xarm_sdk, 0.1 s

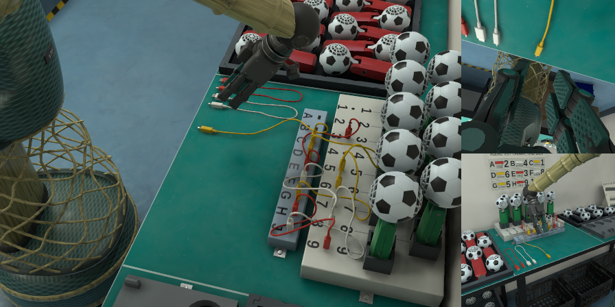R 694 -180 141, -57 11 -81, -20 -98 1, 32. Camera 798 -1071 889, -9 68 -73, 100 8 -5
arm.set_servo_cartesian([693.9, -179.9, 141.2, 179.6, 35.8, -11.5])
arm.set_gripper_position(242)

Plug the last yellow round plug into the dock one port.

arm.set_servo_cartesian([673.5, -174.3, 132.1, 179.8, 45.7, -11.4])
